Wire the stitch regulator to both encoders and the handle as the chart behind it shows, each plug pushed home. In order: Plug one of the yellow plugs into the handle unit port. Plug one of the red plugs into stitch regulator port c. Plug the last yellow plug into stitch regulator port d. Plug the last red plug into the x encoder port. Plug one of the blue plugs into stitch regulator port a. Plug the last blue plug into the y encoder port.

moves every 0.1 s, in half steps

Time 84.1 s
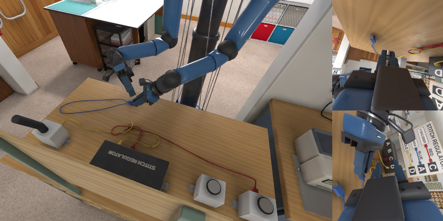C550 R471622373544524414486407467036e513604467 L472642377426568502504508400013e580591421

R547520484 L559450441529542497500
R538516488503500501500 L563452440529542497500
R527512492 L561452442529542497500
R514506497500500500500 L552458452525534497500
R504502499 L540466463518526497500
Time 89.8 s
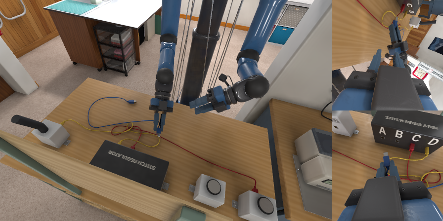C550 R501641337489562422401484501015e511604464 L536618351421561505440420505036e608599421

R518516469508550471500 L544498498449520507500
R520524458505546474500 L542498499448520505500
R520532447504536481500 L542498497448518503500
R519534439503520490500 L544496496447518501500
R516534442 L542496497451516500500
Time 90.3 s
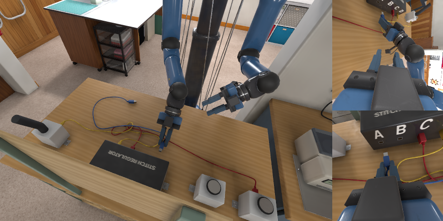C550 R506649323476568431405499532015e513601445 L548617351418557489447433552036e613602432

R510528453 L532496499460512501500
R508520469 L522498500472510500500
R503508486
hold
hold
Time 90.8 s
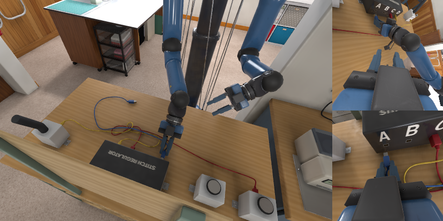C550 R508652318476568431405499532015e514599437 L552617350418555485450443566036e615603436

hold
hold
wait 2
R497492499499500498500
R492486497
R492486495
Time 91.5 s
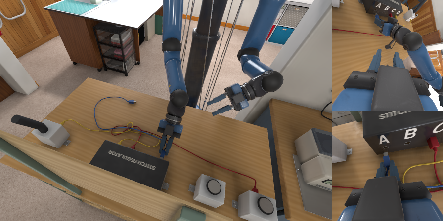C550 R507651317477568430405500532015e513599437 L552617350418555485450443566036e615603436

R491490493
R494494490
R496498489
R496500489
R495500487
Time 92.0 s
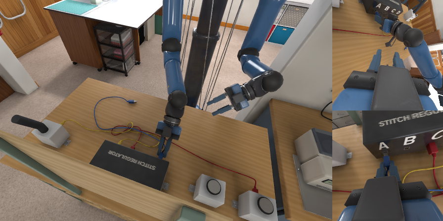C550 R505650314477568430405500532015e513598434 L552617350418555485450443566036e615603436

R497498486
R497500486
R496500489 L500500500
R497500493
hold
hold
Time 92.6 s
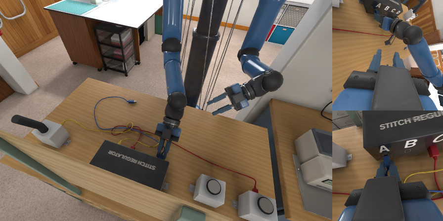C550 R505650313477568430405500532015e513597432 L552617351418555485450443566036e615603436

R496500489
R494498485
R493498481
R492498479
R494498479
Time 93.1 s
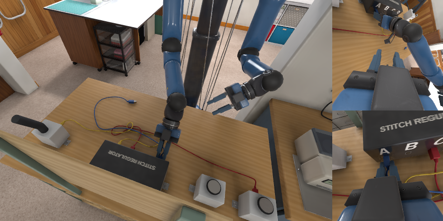C550 R504650311477568431405500532015e513596430 L552616351418555485450443566036e615603436

R494498485
hold
hold
hold
R496498491
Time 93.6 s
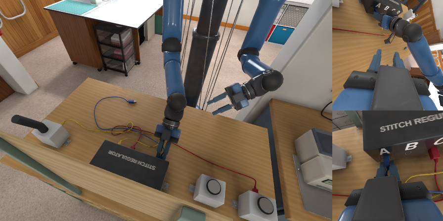C550 R504650311477568431405500532015e513596430 L552616351418555485450443566036e615603436

R499500498
R500500500
R501500504
hold
hold
R501500504500500500521
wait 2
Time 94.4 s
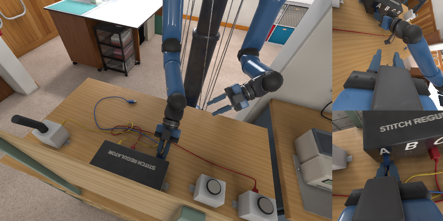C550 R504650311477568430405500532015e513597431 L552617350418555485450443566036e615603436

hold
R501498504
hold
R501498502
R504486516
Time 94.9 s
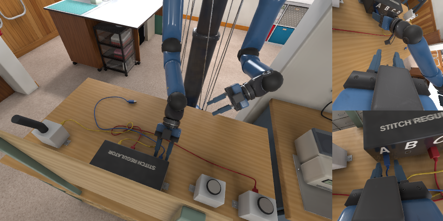C550 R504649312477568430405500532036e513597432 L552617351418555485450443566036e615603436

R510468532
R514446554501498504500
R511434573506494510500 L501498502497500499500
R495454577516488526500
R477482569525480538500 L501500502500500500500
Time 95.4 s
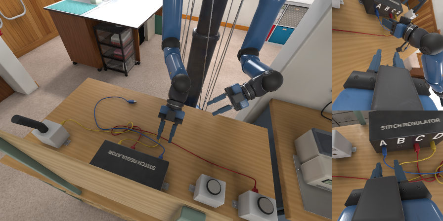C550 R506637327474569433404489527036e513601446 L552616351418555484450444566036e615603436

R467500560529476542500 L500500500
R464506557532476544500
R464508557534476543500
R466506556535474540500
R466506556536474538500
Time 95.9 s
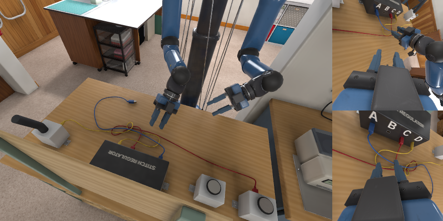C550 R497638343460574447414450495036e512603454 L552617350418555485450444566036e615603436

R465506559537474535500
R464506557539474534500
R466506556540474532500
R466506556542474531500
R466504556543474528500
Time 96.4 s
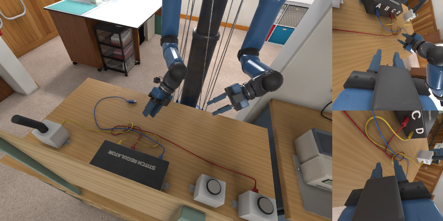C550 R487640359447576463439436453036e511603460 L552617350418555485450444566036e615603436

R468504557544474526500
R468504557544474526500
R466504558545474523500
R466504558546474521500
R468504555548474520500
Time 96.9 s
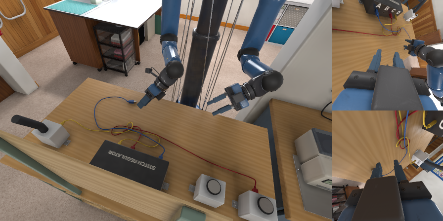C550 R478641375437575481470453417036e511604466 L552617351418555485450444566036e615603436

R466504558550476517500
R466502558551476515500
R469502555548476514500
R475502546540480510500
R481502535531486508500
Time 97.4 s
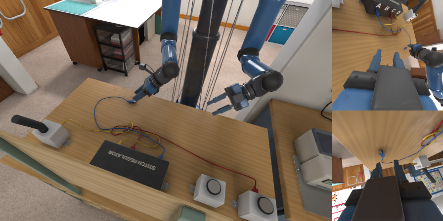C550 R470642390430571498495492400036e511604470 L552617351418555485450444566036e615603436

R490500519517492504500
hold
R500500500
L500500500
hold
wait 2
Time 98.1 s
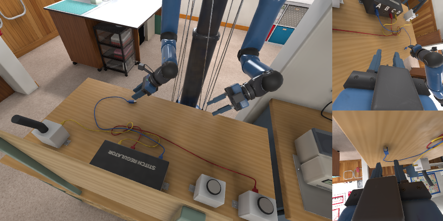C550 R469642392428570501498500400036e511603471 L552617351418555485450444566036e615603436

R496524500
R491548499502502499500
R489548500
R489538500
R492528501
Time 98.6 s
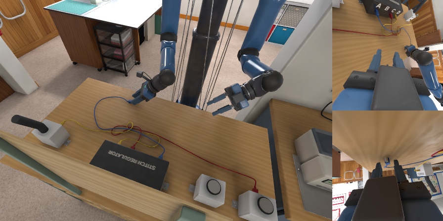C550 R466653392428570502497501400036e511604470 L552617350418555485450444566036e615603436

R494518500
R496508500
hold
R500500500
hold
R501500502500500500464
hold
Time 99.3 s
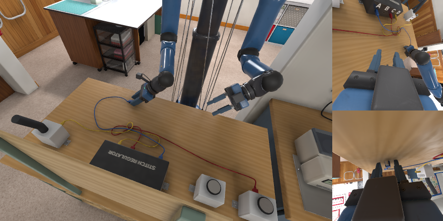C550 R465654392428570502497500400036e511604470 L552617350418555485450444566036e615603436

hold
hold
hold
hold
R500494500 L498500501
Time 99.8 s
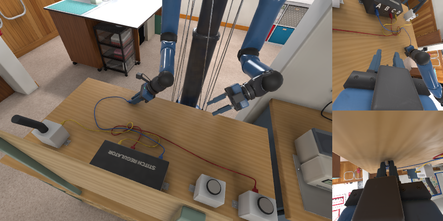C550 R465654392428570502497500400013e511604470 L552617351418555485450444566036e615603436

R501470497 L489504504
R507446495496504495500 L476510509
R520454486486516480500 L465516514
R532476477477528468500 L457518516
R538488470475534462500 L453520518
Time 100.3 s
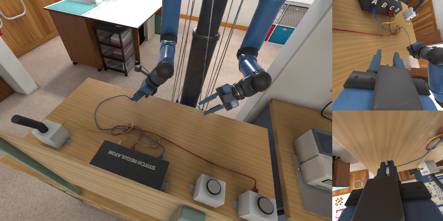C550 R471645388442581502482490402013e511604467 L543620354418555485450444566036e614603438

R541494472478536459500 L454520515
R542494471480536458500 L462516512498500501500
R542492471482538460500 L474510510
R542492471485540461500 L486506508
R542492471489540459500
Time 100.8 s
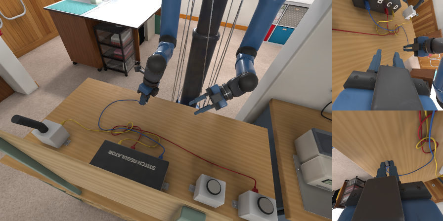C550 R482643380477597502444488418013e509603457 L536624356418555484450444566036e614603439

R542490471491540459500
R542488471495542459500
R542488471499542460500
R542488471501542459500
R543488473503542458500
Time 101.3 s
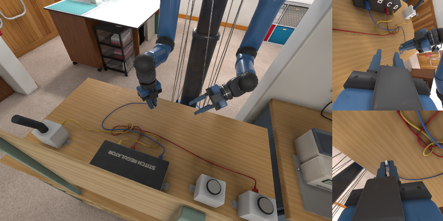C550 R494640372516599501416514447013e506602447 L536624356418555484450444566036e614603439

R541486473506540459500
R542484471510540460500
R542484471515540460500
R541484472517538459500
R541484472518536459500
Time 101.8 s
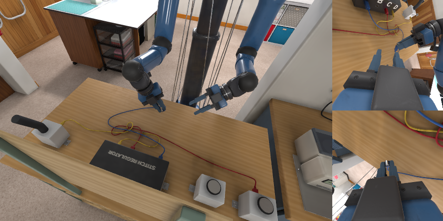C550 R506636364552585500416552484013e502599439 L536624356418555484450444566036e614603439

R541482472523534459500
R541482472525532458500
R540480470527532458500
R538480470529530459500
R539480472532526460500
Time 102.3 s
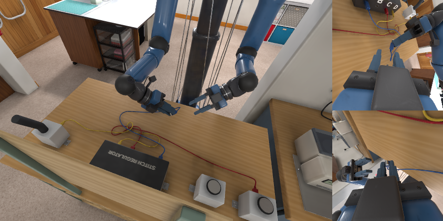C550 R517631356581559499443579524013e498596432 L536624356418555484450444566036e614603439

R537480473532522460500
R530484478526518467500
R521488483520514475500
R512492491
R503496497503502497500
